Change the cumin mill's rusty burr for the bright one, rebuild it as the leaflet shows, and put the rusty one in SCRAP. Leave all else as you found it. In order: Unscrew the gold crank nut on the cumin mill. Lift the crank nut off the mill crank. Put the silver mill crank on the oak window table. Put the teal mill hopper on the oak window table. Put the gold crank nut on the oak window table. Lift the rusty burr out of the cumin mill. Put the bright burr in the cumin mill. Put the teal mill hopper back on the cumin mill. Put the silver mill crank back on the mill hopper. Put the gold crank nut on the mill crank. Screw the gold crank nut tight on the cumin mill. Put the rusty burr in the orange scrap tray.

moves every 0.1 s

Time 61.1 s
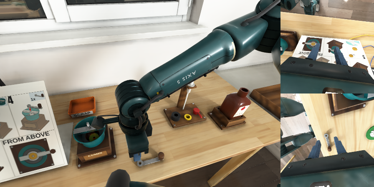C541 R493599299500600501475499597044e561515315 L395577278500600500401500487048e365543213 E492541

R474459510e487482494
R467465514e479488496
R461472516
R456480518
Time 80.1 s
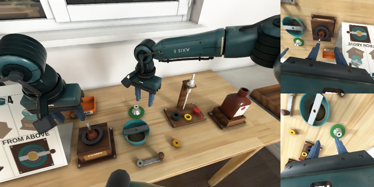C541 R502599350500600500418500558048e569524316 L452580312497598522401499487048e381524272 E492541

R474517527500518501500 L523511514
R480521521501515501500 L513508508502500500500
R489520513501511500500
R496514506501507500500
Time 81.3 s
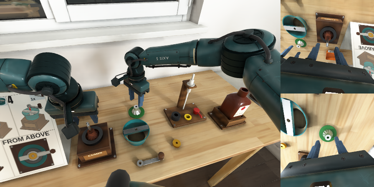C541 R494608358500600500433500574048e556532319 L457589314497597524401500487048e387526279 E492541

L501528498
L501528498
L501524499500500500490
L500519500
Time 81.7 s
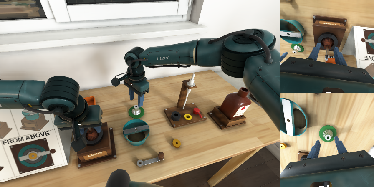C541 R494608358500600500433500574048e556532319 L457599314497597524401500487044e387533281 E492541

L500512500
L500505500
Le500497500
hold
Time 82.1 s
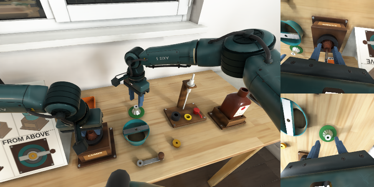C541 R494608358500600500433500574048e556532319 L457603314497597524401500487038e388534282 E492541

L500500500500500500462
hold
hold
hold
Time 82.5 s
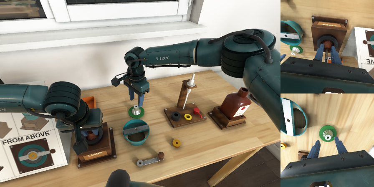C541 R494608358500600500433500574048e556532319 L457603314497597524401500487023e388533282 E492541

hold
hold
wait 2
R500506501
R500513501
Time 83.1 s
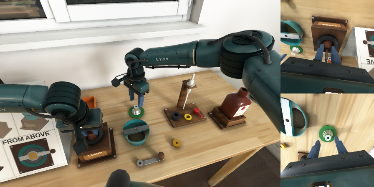C541 R494609358500600500433500574048e556532319 L457603314497597524401500487023e388533282 E492541

R500518502
R500520502500500500490
R500517501
R500513500
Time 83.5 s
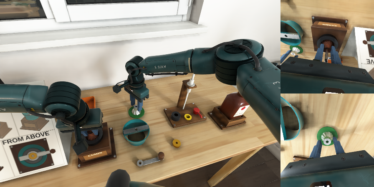C541 R494617358500600500433500574038e555537319 L457603314497597524401500487023e388533282 E492541

R500507500
hold
hold
R500500500500500500462
hold
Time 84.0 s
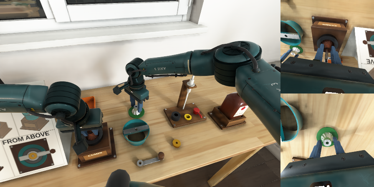C541 R494619358500600500433500574036e554538320 L457603314497597524401500487023e388533282 E492541

hold
hold
hold
hold
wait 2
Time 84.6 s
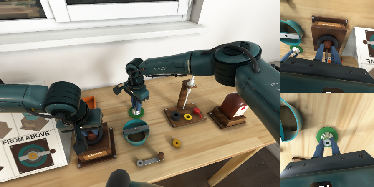C541 R494619358500600500433500574023e554538319 L457603314497597524401500487023e388533282 E492541

L500490500
L500480500
L500472500
L500468500
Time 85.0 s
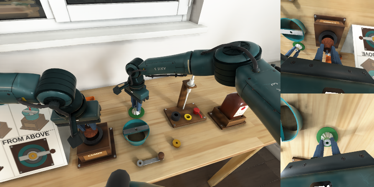C541 R494619358500600500433500574023e554538319 L457595314497597524401500487023e387530280 E492541

L500467500
R500498500 L500468500
R499490500500501500500 L498474499500499500500
R498480499500502500500e500484499 L495481498500497499500
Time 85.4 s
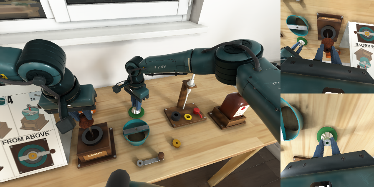C541 R494616358500600500434500575023e554537319 L456581313496597524401500486023e386524278 E492541

R495467496500505500500e500476498 L484487495500494500500
R490456492500508500500e500475497 L472489491500490500500
R486452486500509500500e498473496 L461490487500485500500
R483453480500509499500 L455490485500483500500
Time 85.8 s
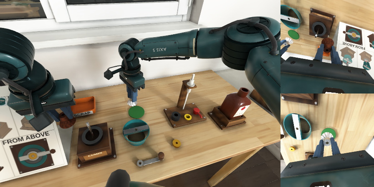C541 R490600355500600500442499581023e554526318 L445576310493597523404500471023e379523269 E492541

R479457474499509499500 L452490485500482500500
R475464469499509500500 L452491485500481500500e479506458
R471470465500509500500 L451492485500481501500e481508457
R469476463500509500500 L452492484500482501500e484512458
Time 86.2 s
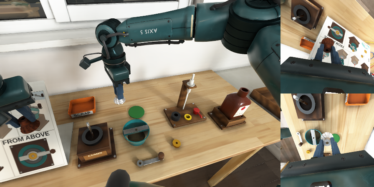C541 R477582340500600500455500590023e549516315 L421572303486597521418501443023e369527249 E492541

R467482461499509500500 L452492483500482500500e488514459
R467487460499510500500 L452491483500482500500e492513461
R467492460500509500500 L452491482499482501500
R468497462500508500500 L453491482499482501500
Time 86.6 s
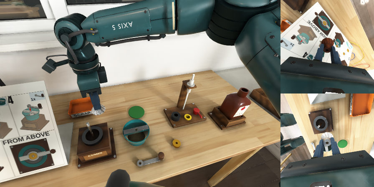C541 R463577322500600500468500595023e538510311 L400568295481597515437500423023e364533231 E492541

R475501471500507500500 L454492483500482500500
R483504481500505500500 L457493485500483500500
R492508491 L467496488500487501500
R498511497 L478498492500492501500
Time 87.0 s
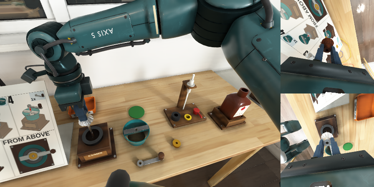C541 R456580315500600500474500597023e530510309 L384566289479597511456501410023e364539220 E492541

R501508500 L490499496499496501500
L497500499
L500500501500500500500
hold
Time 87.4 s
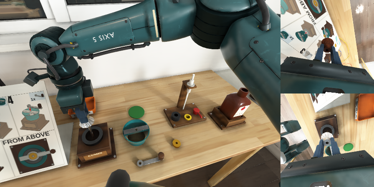C541 R456581315500600500474500597023e530511309 L382566288478597510458500409023e364540219 E492541

hold
R500502500
R500504501
R500505501499500500500
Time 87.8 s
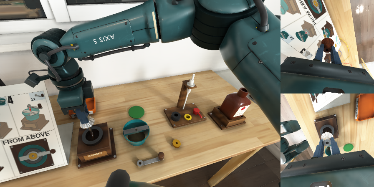C541 R456583315500600500474500597023e530511309 L382566288478597510458500409023e364540219 E492541

R500505501
R500505501498500499500
R499505501497500499500
R499505501497500499500
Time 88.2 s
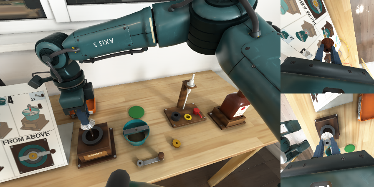C541 R456585315502600496474504596023e529514310 L382566288478597510458500409023e364540219 E492541

R500504502498500500500
R500505502
R500505502
hold
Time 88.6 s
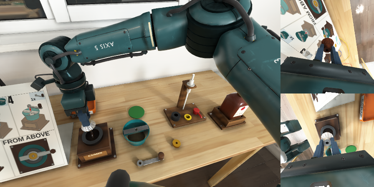C541 R456587315502600494474506596023e529516311 L382566288478597510457500409023e364540219 E492541

R499501502
hold
hold
R500505501504501501500
R500512500506501502500
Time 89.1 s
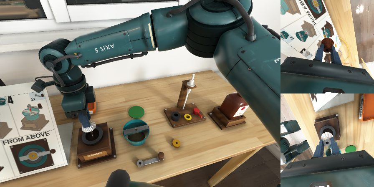C541 R456588315501600496475504597023e529515311 L382566288478597510458500409023e364540219 E492541

R500518500
R500523500
R500525500501500500500
R500524501
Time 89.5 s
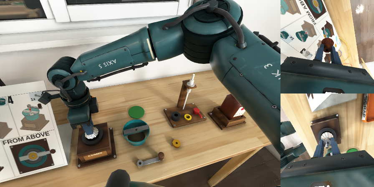C541 R456599315500600500475500597023e528519311 L382566288478597510458500409023e364540219 E492541

R500518501
R500512501
R500506500
hold
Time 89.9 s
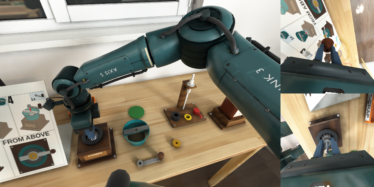C541 R456603315500600500474500597023e527522312 L382566288478597510458500409023e364540219 E492541

hold
R500500500500500500515
hold
hold
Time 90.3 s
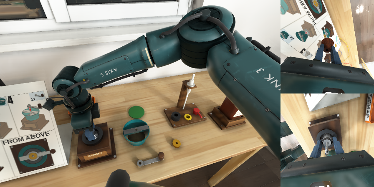C541 R456603315500600501474499597037e528522312 L382566288478597510458500409023e364540219 E492541

R500500500
R500495500
R500487500
R500478500
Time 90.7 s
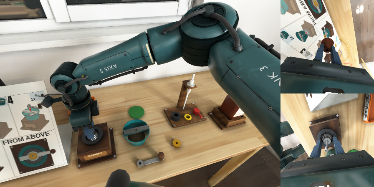C541 R456599315500600500475500597038e528520312 L382566288478597510458500409023e364540219 E492541

R500472500e503484496
R500471500e503483495
R501474500
R507477501499500500506
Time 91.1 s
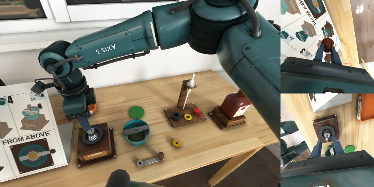C541 R457588315500600500475499597038e530513310 L382566288478597510458500409023e364540219 E492541

R517478505
R528482508
R538489510
R543501512
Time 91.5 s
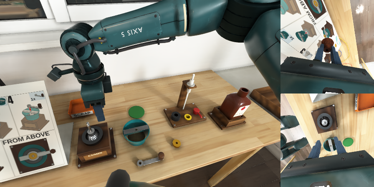C541 R468581318500600500475500597044e542509311 L382566288478597510457500409023e364540219 E492541

R545515512
R542527511e535506505
R538535509
R531539508
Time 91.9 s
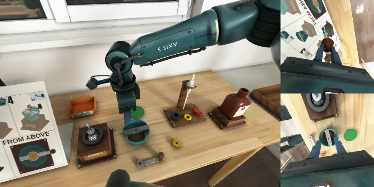C541 R488594324500600500474500597044e558512314 L382566288478597510458500409023e364540219 E492541

R525541506
R517536504
R509527502
R503516501
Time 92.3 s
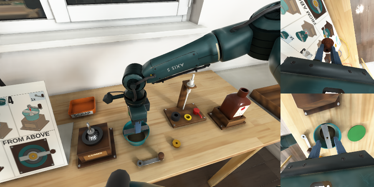C541 R495608325500600500474500597044e563520316 L382566288478597510458500409023e364540219 E492541

hold
R500501500
hold
hold
R500507500500499500490
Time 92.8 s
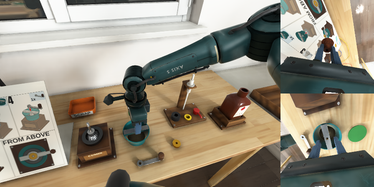C541 R495609325500600500474500597044e563520316 L382566288478597510458500409023e364540219 E492541

R500514500
R500517500
R500515500
R500509500
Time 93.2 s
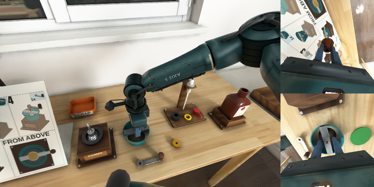C541 R495616325500600500473500596034e561524317 L382566288478597510458500409023e364540219 E492541

hold
hold
R500500500501500500466
hold
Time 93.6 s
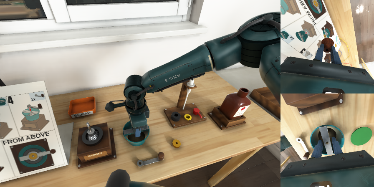C541 R495616325500600500473500596027e561525318 L382566288478597510458500409023e364540219 E492541

R500500500500500500500
hold
hold
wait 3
R500490500
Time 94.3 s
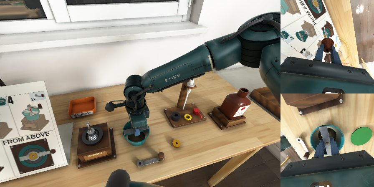C541 R495616325500600500474500596020e561524318 L382566288478597510458500409023e364540219 E492541

R499479499
R495466497e501479494
R491455494
R490449493
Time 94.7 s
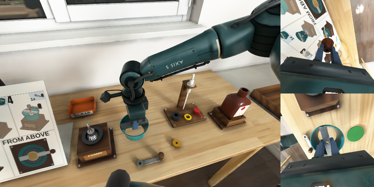C541 R493602324500600500474500596020e562516315 L382566288478597510458500409023e364540219 E492541

R488448494
R481450494
R473456492
R463467491e467485493
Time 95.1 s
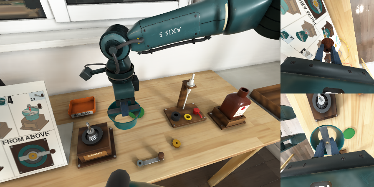C541 R484580321500600500474500597020e557507312 L382566288478597510458500409023e364540219 E492541

R455479490e457491494
R450491490e452499495
R452502490
R462509492
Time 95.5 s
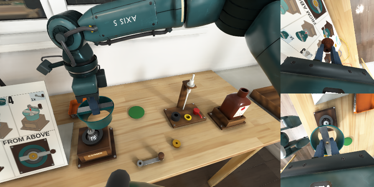C541 R464575316501600500474500597020e538506309 L382566288478597510458500409023e364540219 E492541

R473512495
R487516498
R496519500
R500520500500501500500
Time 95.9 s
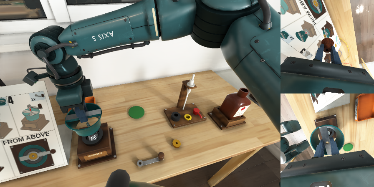C541 R456582315500600500474500597020e530511309 L382566288478597510457500409023e364540219 E492541

R501519500
R501511500
R500503500
hold
hold
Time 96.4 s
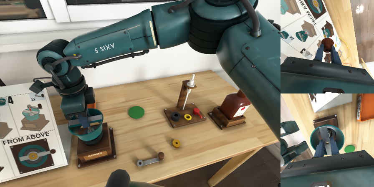C541 R456587315500600500475500597020e529513310 L382566288478597510458500409023e364540219 E492541

R500501500
R501503500
R501504500
R500504500
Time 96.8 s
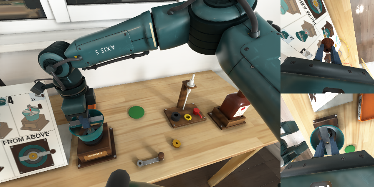C541 R456589315500600500475500597020e529514310 L382566288478597510458500409023e364540219 E492541

R500505500499500501500
R500505501497500502500
R501504501496500502500
R500503501496500502500
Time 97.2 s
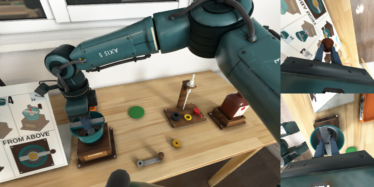C541 R456591315498600496475503597020e530516311 L382566288478597510458500409023e364540219 E492541

R500504501497500502500
R500505501
R500505501501500500500
R500505501503500499500
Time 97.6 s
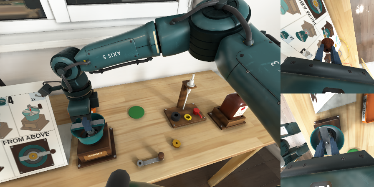C541 R456593315496600494474505597020e531518312 L382566288478597510458500409023e364540219 E492541

R500505501503500498500
R500505500504500497500
R500504500504500498500
R500504500
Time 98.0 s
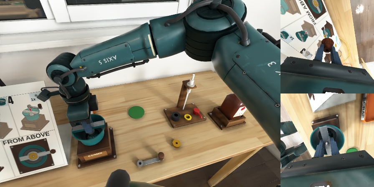C541 R456595315500600499474501597020e529517311 L382566288478597510458500409023e364540219 E492541

R500505500501500500500
R500505500
R500505500
R500505500
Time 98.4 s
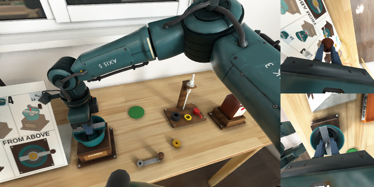C541 R456598315500600500475500597020e528518311 L382566288478597510458500409023e364540219 E492541

R500505500
R500505500
hold
R500500500
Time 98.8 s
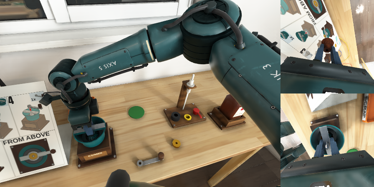C541 R456599315500600500475500597020e528519311 L382566288478597510458500409023e364540219 E492541

hold
hold
hold
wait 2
R500500500500500500514
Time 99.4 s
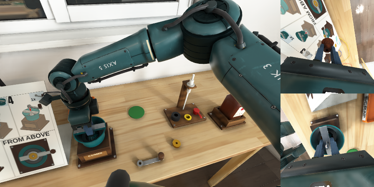C541 R456599315500600500475500597020e528519311 L382566288478597510458500409023e364540219 E492541

hold
hold
hold
R500499500
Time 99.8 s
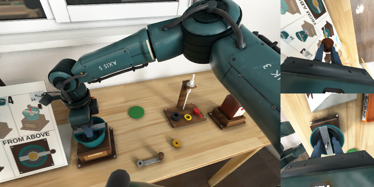C541 R456598315500600500474500597034e528519311 L382566288478597510458500409023e364540219 E492541

R500491500
R500482500
R500476500
R501475499500500500512
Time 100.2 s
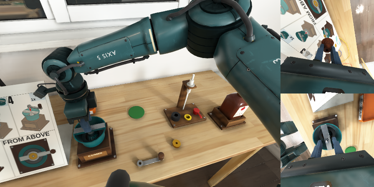C541 R456590315500600500475500597034e529515311 L382566288478597510458500409023e364540219 E492541

R506478497
R514481494
R527483490
R538488485499500499500
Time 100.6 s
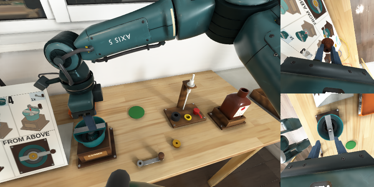C541 R465582311499600500475499597046e537509310 L382566288478597510457500409023e364540219 E492541

R544500482
R546512481
R544524482e532497501
R539533484
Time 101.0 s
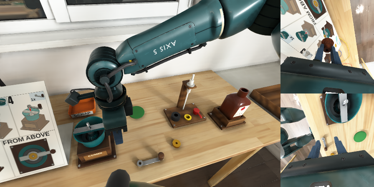C541 R484589304500600500475500597046e553506311 L382566288478597510457500409023e364540219 E492541

R534539486
R530543488
R524543490
R519540492500501500500
